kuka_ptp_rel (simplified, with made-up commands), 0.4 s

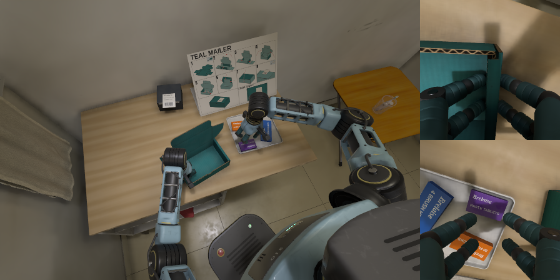R joints 43 54 -52 108 66 -96 -42, 444 -252 901, -1 1 -100, 7 100 0, 30, tips 18 -23 131, 19 23 131, -19 23 131, -19 -23 131. L joints 38 8 -46 77 32 -100 -52, 494 62 826, 0 0 -100, 8 100 0, 12, tips 19 16 128, 19 -12 128, -19 -14 128, -19 14 128. Torso joints 735. Base. Camera 225 118 1701, 34 -26 -90, -62 -79 -1

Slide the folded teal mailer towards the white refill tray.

R: PTP_REL {A1 0.01, A2 -0.04, A3 -0.02, A4 -0.05, A5 -0.03, A6 0.00, A7 -0.01}
L: PTP_REL {A1 0.00, A2 -0.01, A3 0.00, A4 -0.07, A5 0.00, A6 0.05, A7 -0.03}
L: GRIP(23.9)
L: SET_thumb({thumb_x 0.0, thumb_y 4.9, thumb_z 2.0})
L: SET_index({index_x 0.0, index_y -6.7, index_z 2.0})
L: SET_middle({middle_x 0.0, middle_y -6.7, middle_z 2.1})
L: SET_ring({ring_x 0.0, ring_y 5.7, ring_z 2.0})
